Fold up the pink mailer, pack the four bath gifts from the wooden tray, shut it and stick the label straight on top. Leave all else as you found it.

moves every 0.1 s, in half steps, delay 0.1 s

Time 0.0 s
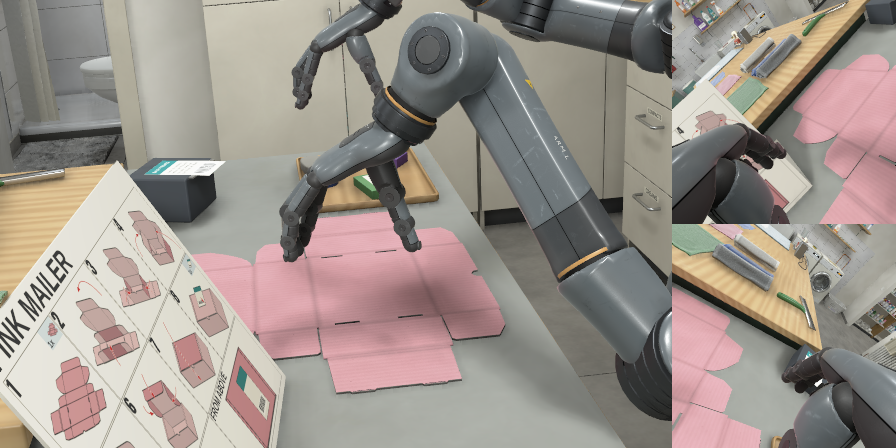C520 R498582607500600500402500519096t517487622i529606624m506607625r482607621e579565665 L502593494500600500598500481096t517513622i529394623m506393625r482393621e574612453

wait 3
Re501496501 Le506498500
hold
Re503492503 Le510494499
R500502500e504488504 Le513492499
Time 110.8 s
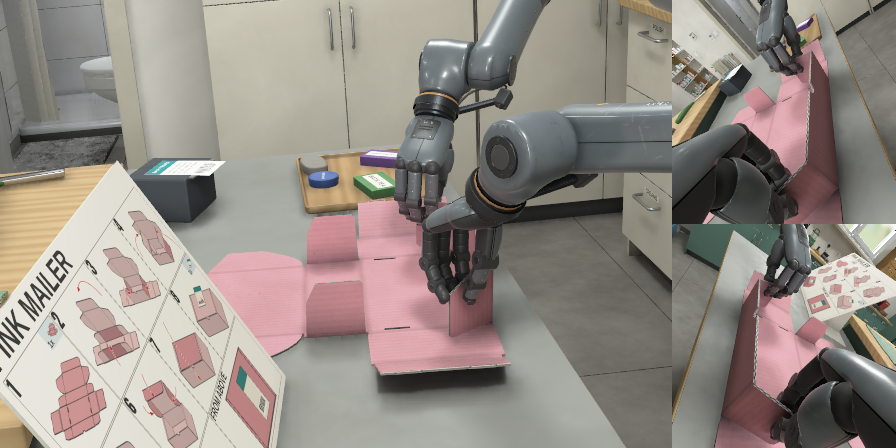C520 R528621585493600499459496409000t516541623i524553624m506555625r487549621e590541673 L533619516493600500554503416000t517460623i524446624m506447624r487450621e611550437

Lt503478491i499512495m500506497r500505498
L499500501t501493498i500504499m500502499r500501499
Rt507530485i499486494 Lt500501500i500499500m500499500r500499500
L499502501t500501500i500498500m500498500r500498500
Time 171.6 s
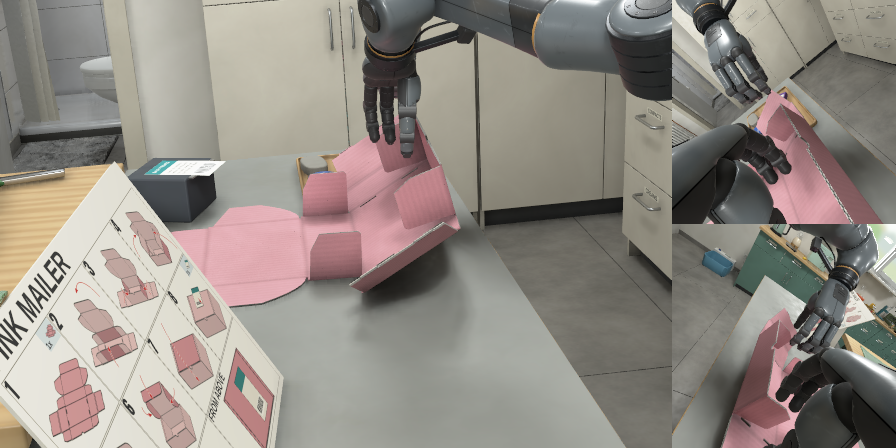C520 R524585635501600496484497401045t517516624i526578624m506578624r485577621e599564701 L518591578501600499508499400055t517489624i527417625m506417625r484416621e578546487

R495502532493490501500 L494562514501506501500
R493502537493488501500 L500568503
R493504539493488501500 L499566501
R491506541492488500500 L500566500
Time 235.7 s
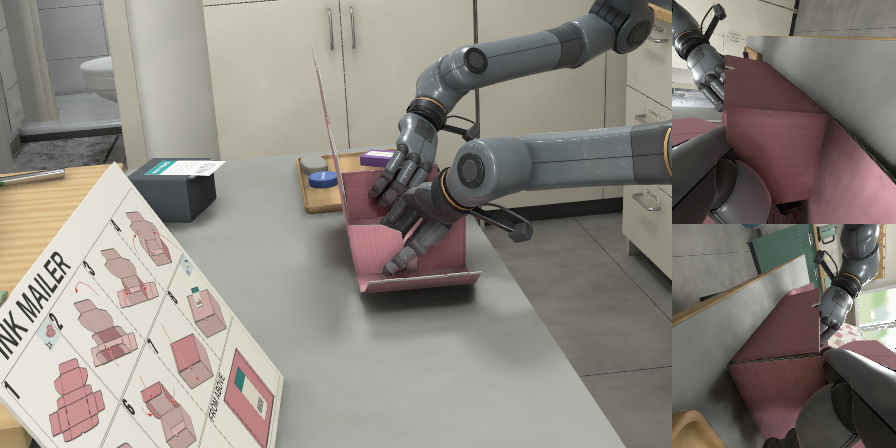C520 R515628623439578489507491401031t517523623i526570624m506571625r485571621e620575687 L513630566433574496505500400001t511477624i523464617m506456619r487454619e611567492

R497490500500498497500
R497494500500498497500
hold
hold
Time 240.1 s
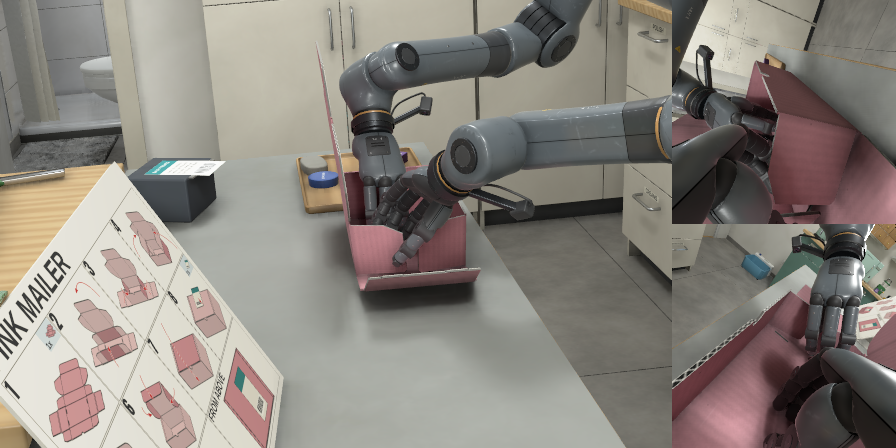C520 R515631603499600501508501400023t517527624i525566625m506566625r486566621e584576672 L516623566444582505506510401042t516487623i526428624m506428624r485426621e607560486

L516484496525508468500i500497500
L514486492524508470500e436410467
L512490489521504472500e465446483
L516490496519506474500e494488497
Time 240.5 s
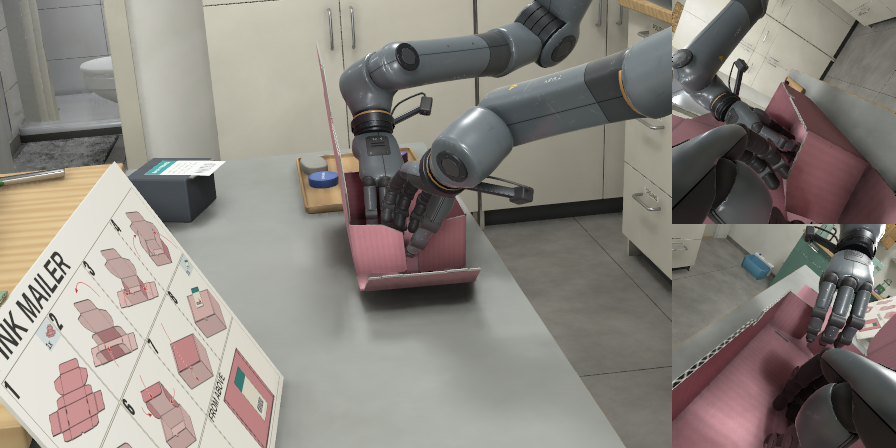C520 R515631603499600501508501400022t517527624i525566625m506566625r486566621e584576673 L520620566462590522506526404042t517482623i526424625m506424624r485424621e595543477

Ri500499500 L511490506521508475500
Rt498502500 L506492519522508477500
L499494528520508481500
L493496531516508485500
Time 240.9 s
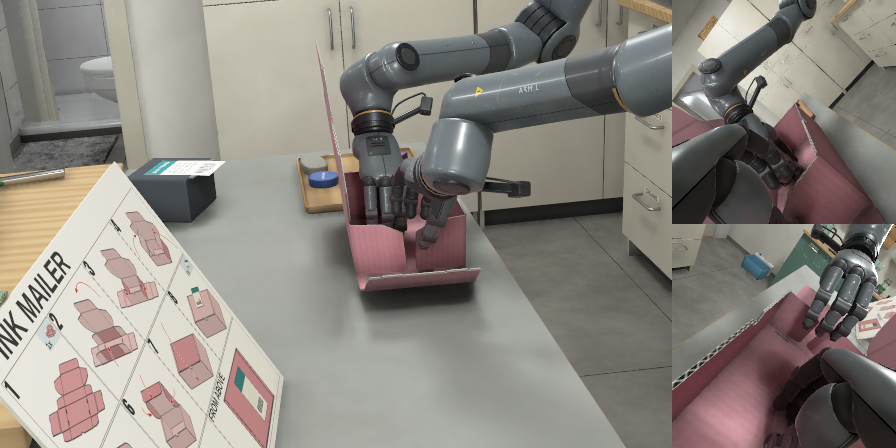C520 R515631603499600501508501400022t517527624i525566625m506566625r486566621e584576672 L524617568479590538506540408042t517482623i526424625m506424624r485424621e594544478

L492496521512508486500
L493492501508506488500
Rt498503500 L494484479505504490500
L496480460502504490500
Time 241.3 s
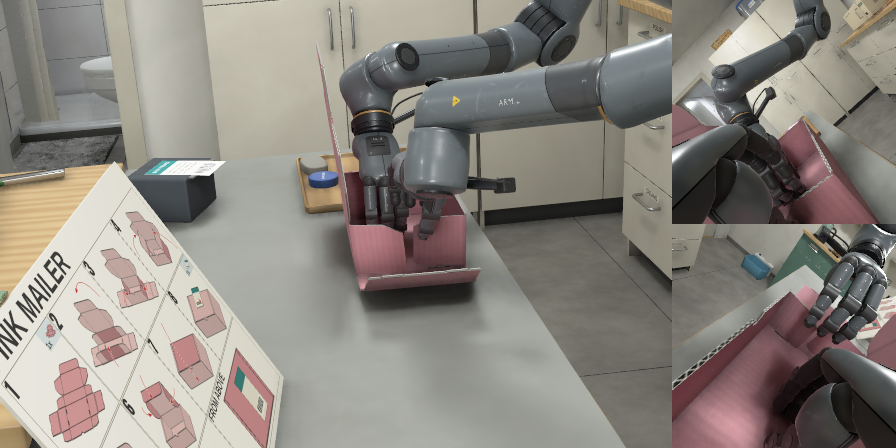C520 R515631603499600501508501400022t517527624i525566625m506566625r486566621e584576672 L524614571489588546506547412042t517483623i526424625m506424624r485424621e592549481

L498476445500504489500
L495474430499504490500
L496474419e515462475
L495474406497502497500
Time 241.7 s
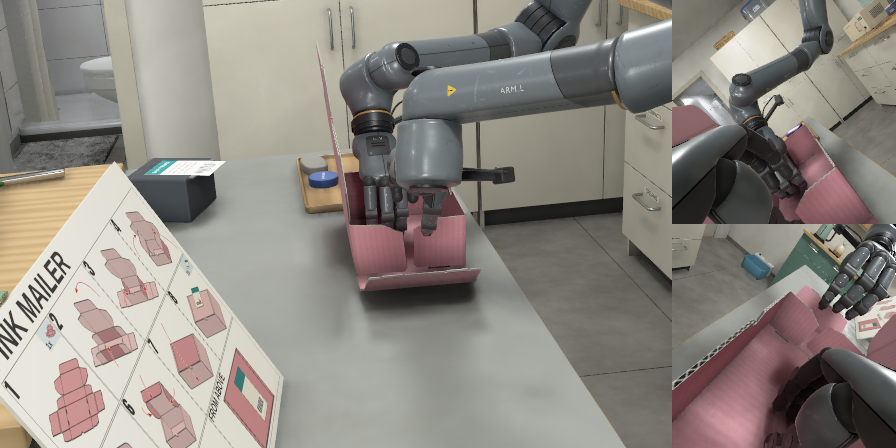C520 R515631603499600501508501400022t517527624i525566625m506566625r486566621e584576673 L524608558496589546506546412042t517482623i526424625m506424624r485424621e595544478

L495486404494500497500
Rt497502500 L496506408494500497500
Ri500501500 L499530419496500498500
L497550438496500498500
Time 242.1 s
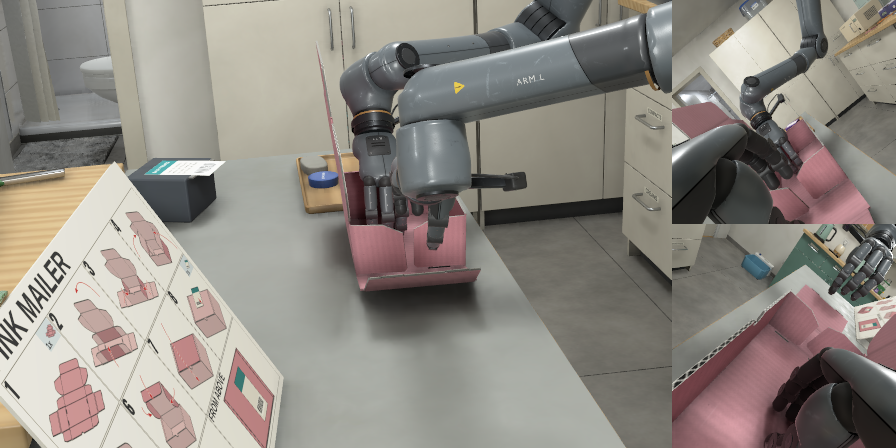C520 R515631603499600501508501400022t517527624i525566625m506566625r486566621e584576673 L524606538496590543506543410042t517482623i526424625m506424624r485424621e599537473

L497556456496502498500
L497548467496502498500
Rt498503500 L498532480e493506504
hold
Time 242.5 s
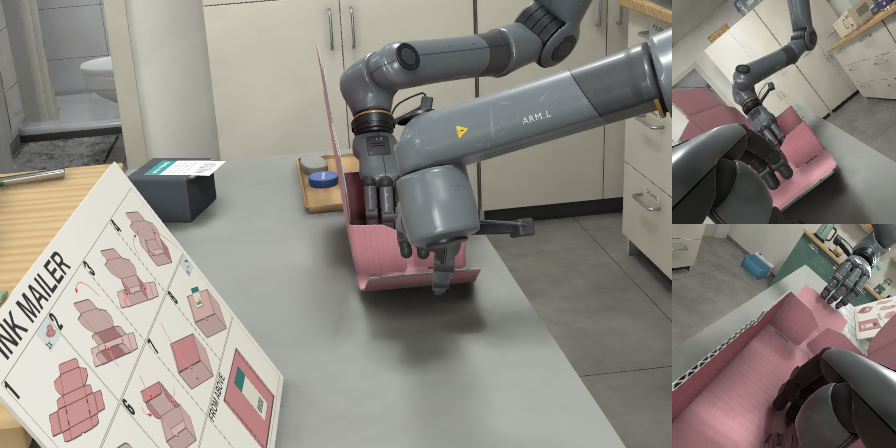C520 R515631603499600501508501400022t517527624i525566625m506566625r486566621e584576673 L525617528497591541506541409042t517482623i526424625m506424624r485424621e599541475

hold
hold
L496504498
hold
L493496504493500498500
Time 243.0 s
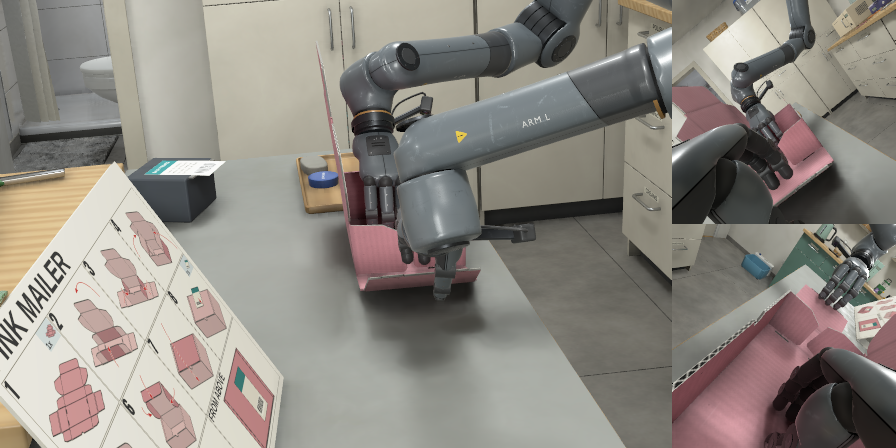C520 R515631603499600501507501400022t517528624i525567625m506566625r486566621e584576673 L525617528497591541506541409042t517482623i526424625m506424624r485424621e599541475

L488480517482500498500
L485476533476500498500
L483486552475500499500
L481502564480500499500
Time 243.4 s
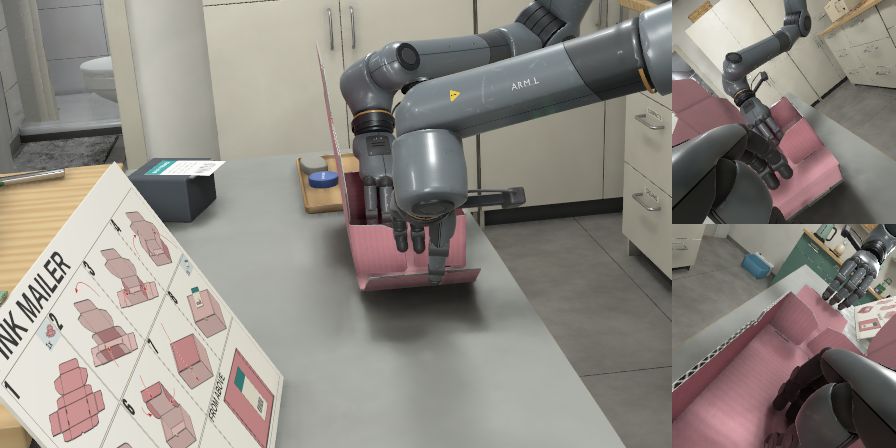C520 R515631603499600501508501400022t517528624i525567625m506566625r486566621e584576673 L524614533498596528506528404042t517482623i526424625m506424624r485424621e597536474

Rt498502499 L481518570489500500500
L485528572492500500500e467520520
L485528566e467518520
L488522558497500500500
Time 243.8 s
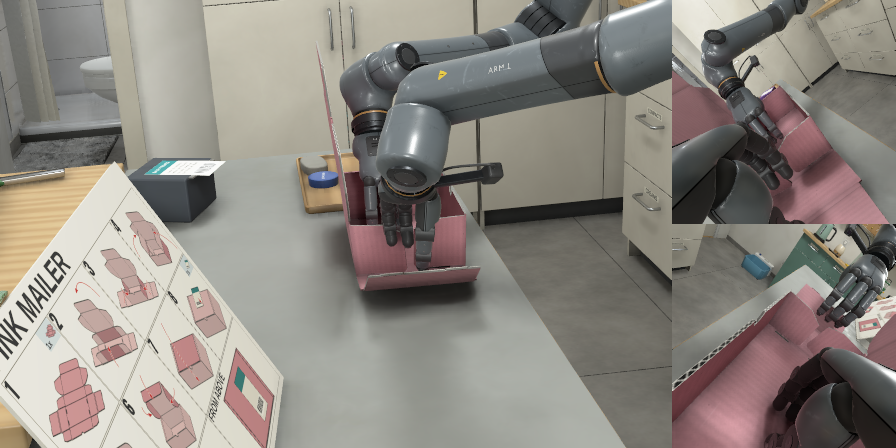C520 R515631603499600501508501400022t517527623i525566624m506566625r486566621e584576673 L521617548499598518506518402042t517483623i526424625m506424624r485424621e591538477

L493516548
L493510539
Rt498503500 L493510534
Rt500503500i500499500m500499500 L494504511
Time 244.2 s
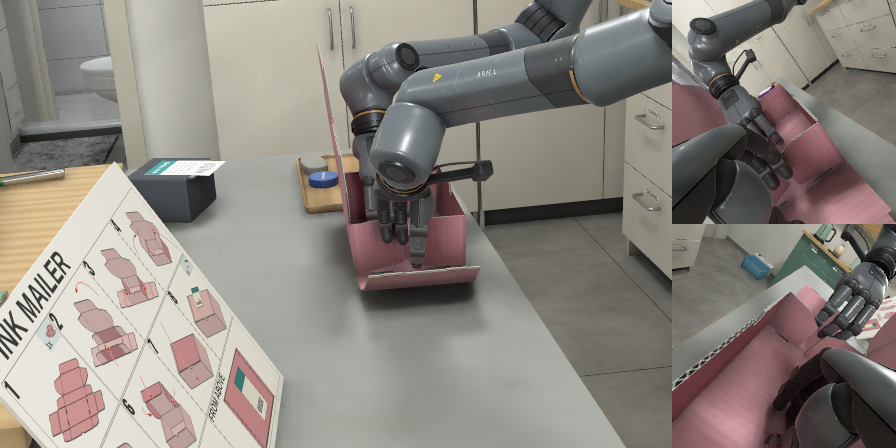C520 R515631603499600501508501400022t517527623i525566624m506566625r486566621e584576673 L520620558499598517506517402042t517483623i526424625m506424624r485424621e586542480

Rt501506499i500497499m500498499 L497496473
Rt501508498i500496499 L501488445
L502482432503500500500
Rt500507499m500499500 L505478427504500499500
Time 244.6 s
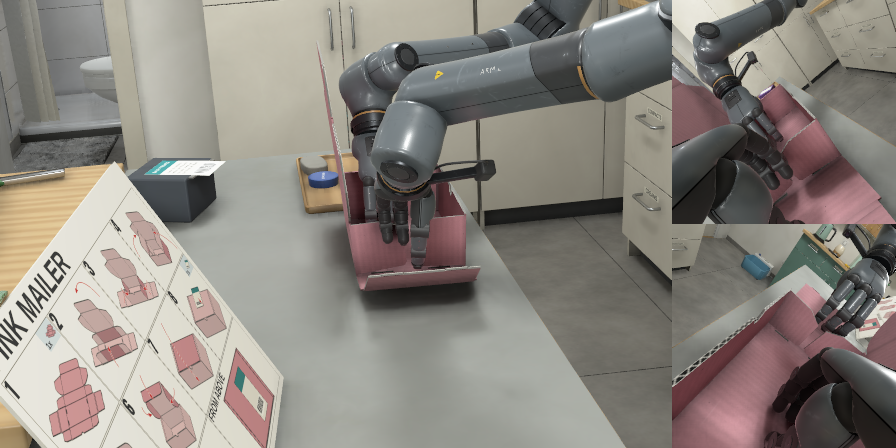C520 R515631603499600501508501400019t518529622i525563624m506564624r486566621e584576673 L520618551499598518506518402042t517483623i526424625m506424624r485424621e588541479

Rt500508499i500498500m500499500 L508474421507500499500
Rt500509499i500497500 L511480421513500499500
L514494424524500499500e533492488
Rt500507499i500499500 L513516441527500500500
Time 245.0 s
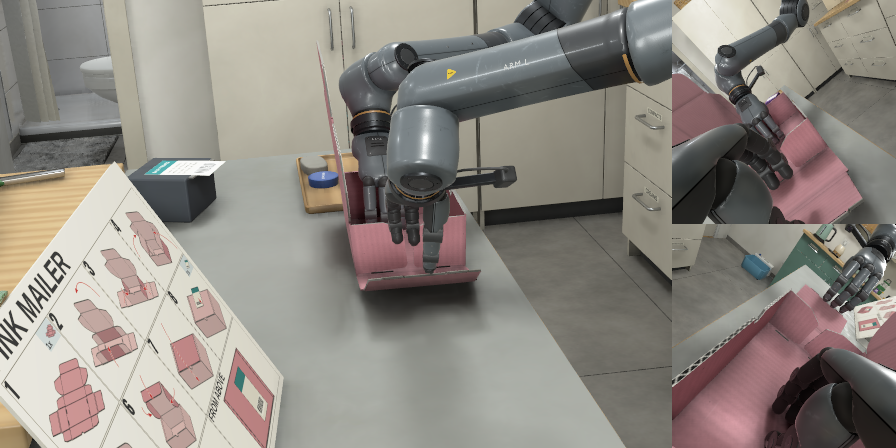C520 R515631603499600501508501400017t518529623i525562624m506563624r486566621e584576673 L523613535498597526506526404042t517482623i526424625m506424624r485424621e596535474

Rt500504499i500501500m500501500 L508542471524500499500
Rt500503500i500502500 L504556496517500501500
Rt499502500i500503500 L498554513
Rt499501501i500503501m500501501 L495540524501500499500
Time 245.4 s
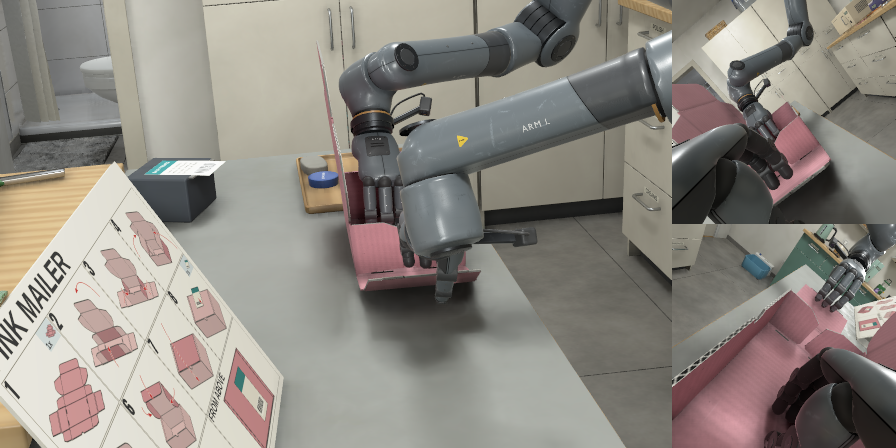C520 R515631603499600501508501400018t518529623i525562624m506564624r486566621e584576673 L525621530496591540506541409042t517483623i526424625m506424624r485424621e599542476

L492520532
Rt499499501i500503501m500502501 L493504537
Rm500501500 L495494535
Ri500503501 L493484528501500499500
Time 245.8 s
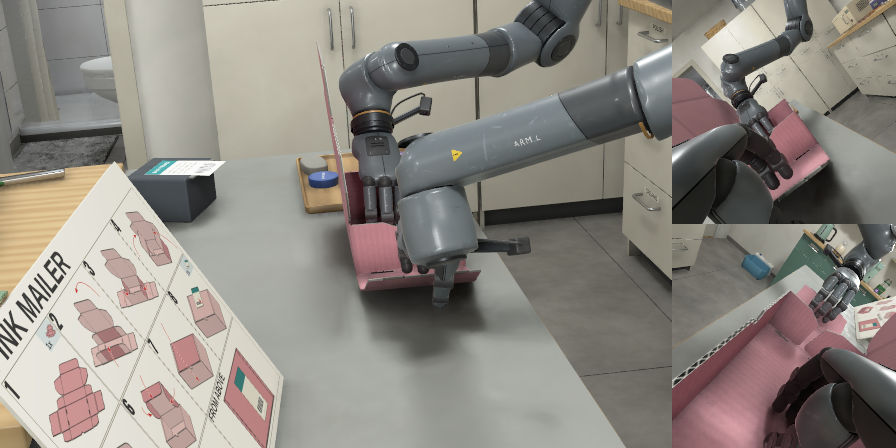C520 R515631603499600501508501400021t518527623i525564624m506566625r486566621e584576673 L525624537497591541506541409042t517482623i526424625m506424624r485424621e597546478

Ri500503501 L494476520503500500500e496486493
Rt498500501 L494472514504500502500
L495472513504500499500
Ri500504501 L497480508
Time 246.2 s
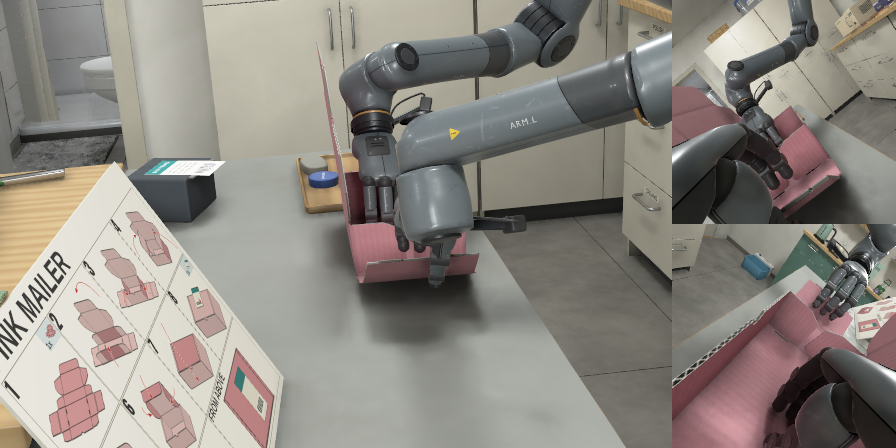C520 R515631603499600501508501400022t518527624i525565625m506566625r486566621e584576672 L525618542497590543506543410042t517483623i526424625m506424624r485424621e597544477

Ri500503500 L496490504503500500500
hold
hold
L494504500
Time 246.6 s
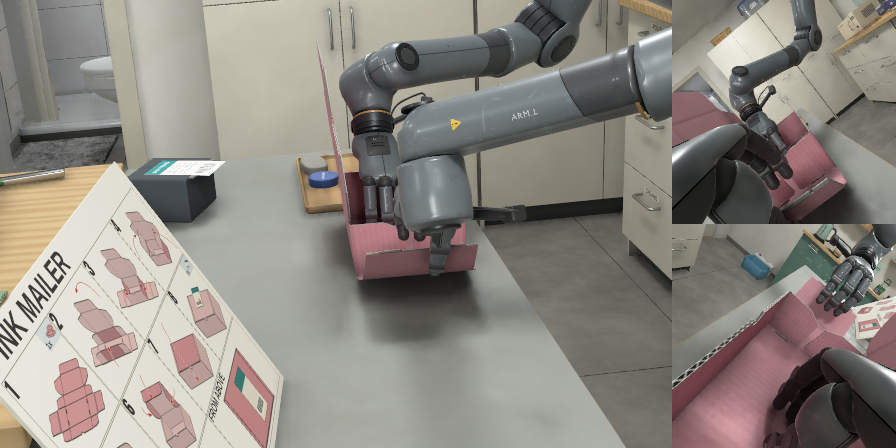C520 R515631603499600501508501400023t517527624i525568625m506566625r486566621e584576673 L525616543497590544506544410042t517483623i526424625m506424624r485424621e597543476

Rt498501500i500499500 L494496505
Ri500498500 L492482515
L493468525501500499500
L493462534503500500500
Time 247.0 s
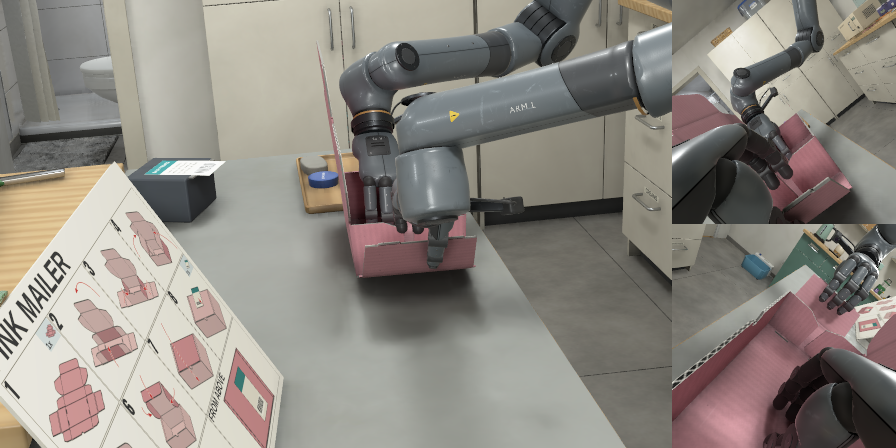C520 R515631602499600501508501400023t517527624i525567625m506566625r486566621e584576672 L524613545497590544506544410042t517483623i526424625m506424624r485424621e597542476

Ri500498500 L491462541503500500500
Rt497502500 L490462548504500499500
L491464552507500499500e486494502
Ri500498499 L491468558510500502500
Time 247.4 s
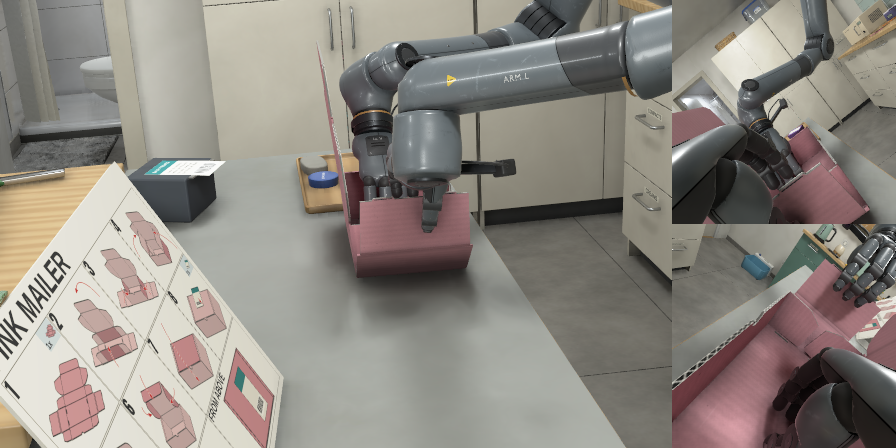C520 R515631602499600501508501400023t517527624i525566625m506566625r486566621e584576672 L524604554497588547506547412043t517484623i526424625m506424624r485424621e596540476

Rt498502499 L491476558514500500500
L491482558517500501500t500498501
Ri500501500 L491490555520500501500
Rt498502500 L492502554525500501500
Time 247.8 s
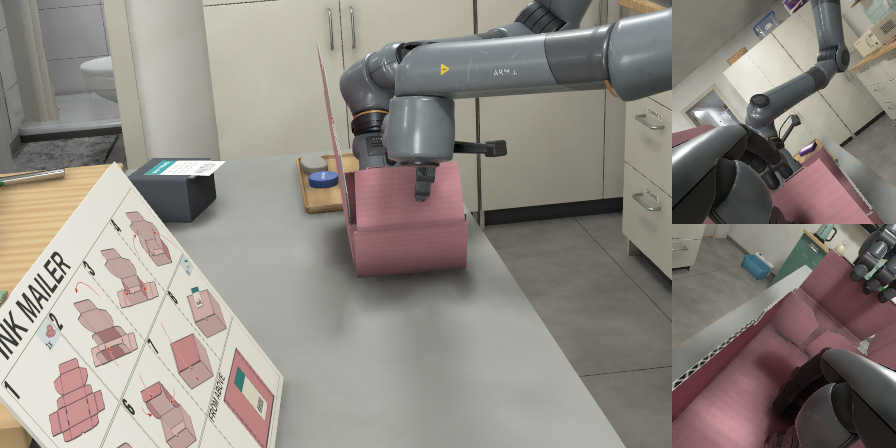C520 R515631603499600501508501400021t517527623i525565624m506566625r486566621e584576672 L523598567496583556505556417043t517484624i526424625m506424624r485424621e594543478

Ri500502501 L494512546528500501500t501497500e499550531
L494520538524500502500
L494522520517500501500
Ri500503501 L496520496t500498499
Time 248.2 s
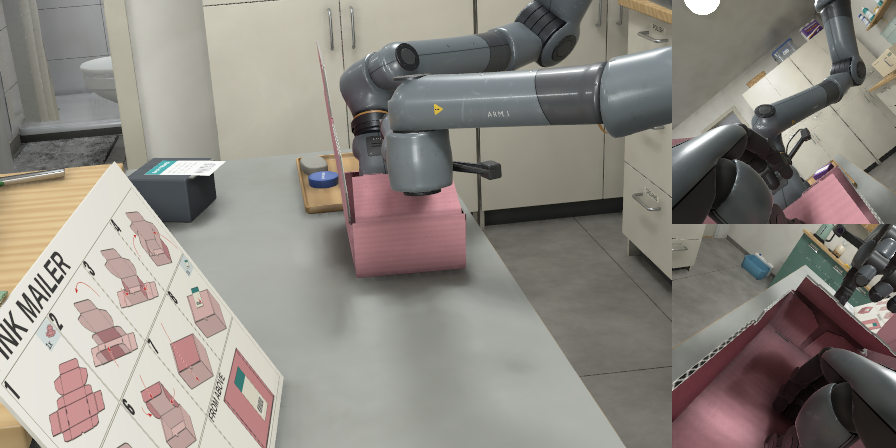C520 R515631603499600501508501400021t517527623i525564624m506566625r486566621e584576673 L522599577495571570504570429041t517482624i526424625m506424624r485424621e593553484

L497520479
Rt498502501 L498518472501500499500t500502500
Ri500503501 L497518470t500505500
Ri500504501 L497520470t499507500
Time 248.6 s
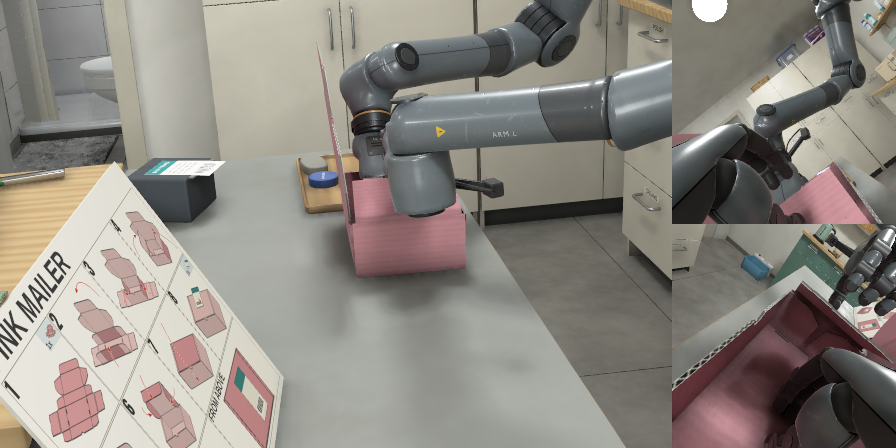C520 R515631603499600500508501400021t517528623i525565625m506566625r486566621e584576673 L523602573495569572504572431036t518477623i526424625m506424624r485424621e595556486

Ri500503500 L497524470t499508501
R499528501497500497500 L497526473t499510501
L496532481497500500500t499511502
Ri500499500 L497538491496500498500t499513502
